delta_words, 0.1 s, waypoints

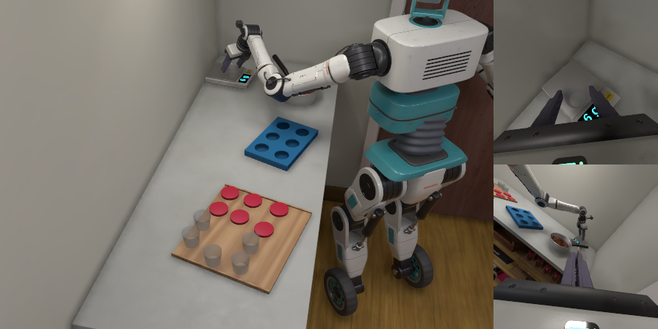R 578 866 1864, -97 24 -2, -11 -40 91, 3. L -57 1024 1925, -31 82 48, 84 0 55, 67. Base. Camera 1091, 1 63 78, 100 -1 0

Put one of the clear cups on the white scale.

R right 0 tipaway 0 close 3 L near 1 tipaway 0 B500500500
